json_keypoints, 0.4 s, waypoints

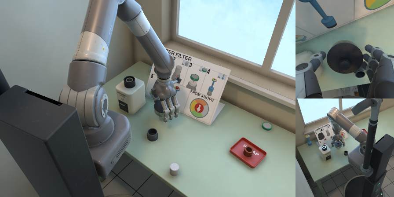R 526 -39 80, 0 0 -100, -54 -84 0, 115, tips 0 -70 176, 30 69 178, 0 68 179, -30 68 179. Base. Camera -315 -423 993, 64 36 -68, 46 -89 -4
{"arm": {"points": [526.2, -39.9, 199.8, 562.6, 17.4, 80.0, 489.8, -96.4, 79.6], "thumb": [0.0, -70.4, 175.7], "index": [30.3, 68.5, 178.3], "middle": [0.0, 68.1, 178.6], "ring": [-30.3, 67.7, 178.6]}, "base": [0.0, 0.0, 0.000]}

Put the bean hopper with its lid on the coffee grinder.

{"arm": {"points": [525.9, -40.2, 199.9, 560.4, 13.6, 80.2, 492.0, -93.4, 79.7], "thumb": [0.0, -65.4, 175.7], "index": [30.3, 64.5, 177.8], "middle": [0.0, 65.0, 177.6], "ring": [-30.3, 64.7, 177.6]}}
